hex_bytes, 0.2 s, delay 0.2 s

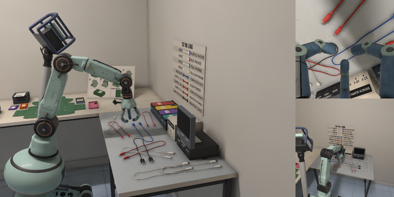R -117 610 1506, 6 100 6, 77 -8 63, 29, tips 0 -25 133, 18 10 132, -18 10 132. Base. Camera 710, -1 30 95, 100 2 0

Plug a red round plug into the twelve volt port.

8DB8EA8557BE776C03D0D8007F381984182581C7BF82581C800800800
